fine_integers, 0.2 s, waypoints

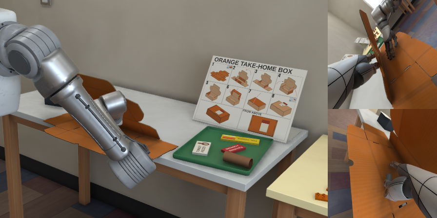R 516 -89 744, -1 -3 -100, 71 70 -3, 59, tips 29 90 94, 29 159 100, 4 172 101, -20 159 102. L 617 202 865, 31 -13 -94, -3 99 -15, 41, tips 30 -105 101, 29 -157 102, 5 -166 110, -19 -154 108. Base. Camera -626 -1091 1394, 79 53 -31, 56 -82 4
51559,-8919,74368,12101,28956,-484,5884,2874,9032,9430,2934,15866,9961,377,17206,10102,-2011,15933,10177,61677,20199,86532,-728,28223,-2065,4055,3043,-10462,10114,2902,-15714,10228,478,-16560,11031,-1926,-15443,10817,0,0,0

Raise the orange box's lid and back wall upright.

51261,-9283,73122,12400,29353,-1743,4176,2887,9051,9444,3035,14566,11361,477,15906,11602,-1811,14533,11577,60072,20313,86006,-728,28704,-1716,4045,2995,-10486,10117,3102,-15814,10128,456,-16501,11036,-1959,-15723,10445,-7,-17,-6
